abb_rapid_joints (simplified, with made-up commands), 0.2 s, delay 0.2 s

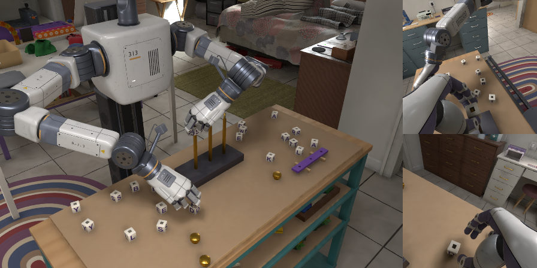R joints 93 58 -106 98 90 -33 37, 600 -204 883, -9 40 -91, 98 20 0, 36, tips 15 21 124, 24 73 125, 6 72 126, -10 41 66, -21 39 60. L joints 76 13 -60 78 106 -87 -16, 480 -68 1000, -41 -1 -91, -2 100 0, 19, tips 15 -29 124, 24 -62 126, 6 -63 125, -10 -43 56, -22 -42 51. Torso joints 628. Base. Camera 1189 -668 1564, -63 56 -53, 67 74 -1
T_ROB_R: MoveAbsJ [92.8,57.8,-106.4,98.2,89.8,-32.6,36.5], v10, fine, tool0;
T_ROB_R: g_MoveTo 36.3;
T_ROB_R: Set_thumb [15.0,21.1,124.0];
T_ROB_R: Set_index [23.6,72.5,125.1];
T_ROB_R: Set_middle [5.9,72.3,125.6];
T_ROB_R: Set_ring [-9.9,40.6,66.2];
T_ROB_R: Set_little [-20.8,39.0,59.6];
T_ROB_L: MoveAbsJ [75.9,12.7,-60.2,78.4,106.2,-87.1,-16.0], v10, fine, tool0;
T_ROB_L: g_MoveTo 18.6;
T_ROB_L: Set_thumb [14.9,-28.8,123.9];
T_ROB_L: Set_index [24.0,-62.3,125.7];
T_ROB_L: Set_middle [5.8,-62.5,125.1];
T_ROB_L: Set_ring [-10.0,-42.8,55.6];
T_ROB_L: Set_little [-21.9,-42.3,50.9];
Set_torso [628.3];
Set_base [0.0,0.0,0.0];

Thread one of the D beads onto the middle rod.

T_ROB_R: MoveAbsJ [91.4,55.1,-109.8,97.9,83.0,-28.2,43.3], v150, fine, tool0;
T_ROB_R: g_MoveTo 36.9;
T_ROB_R: Set_thumb [15.1,21.1,124.0];
T_ROB_R: Set_index [23.6,72.7,125.1];
T_ROB_R: Set_middle [5.9,72.2,125.7];
T_ROB_R: Set_ring [-10.0,40.8,66.2];
T_ROB_R: Set_little [-21.1,39.1,59.4];
T_ROB_L: MoveAbsJ [70.2,13.4,-62.2,78.7,102.8,-83.8,-19.9], v200, fine, tool0;
T_ROB_L: g_MoveTo 4.0;
T_ROB_L: Set_thumb [16.7,-49.4,117.2];
T_ROB_L: Set_index [22.0,-51.2,121.8];
T_ROB_L: Set_middle [5.8,-53.6,121.1];
T_ROB_L: Set_ring [-10.1,-43.0,55.4];
T_ROB_L: Set_little [-21.2,-41.5,51.6];
Set_base [0.0,-0.2,0.0];
